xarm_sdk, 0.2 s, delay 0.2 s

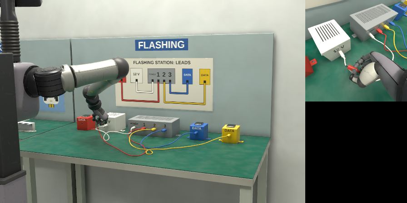R 546 -63 68, 31 57 -76, 38 -81 -46, 0, tips 14 30 91, 16 46 93, 5 36 55, -8 32 50. Base. Camera -1023 -1010 452, 91 38 -15, 38 -93 -2
arm.set_servo_cartesian([546.0, -63.1, 68.4, -149.0, -27.7, 9.5])
arm.set_gripper_position(0)
arm.move_thumb(13.7, 30.1, 90.9)
arm.move_index(15.7, 45.8, 92.9)
arm.move_middle(5.3, 36.2, 54.8)
arm.move_ring(-8.2, 31.8, 49.5)
base.move(0.0, 0.0, 0.0)

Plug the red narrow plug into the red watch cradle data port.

arm.set_servo_cartesian([543.6, 3.4, 76.1, -129.4, -22.0, -6.5])
arm.move_thumb(18.9, 55.1, 71.6)
arm.move_index(21.8, 22.0, 71.3)
arm.move_middle(5.3, 36.3, 55.1)
arm.move_ring(-8.2, 31.7, 49.5)
base.move(0.1, 0.1, 0.0)
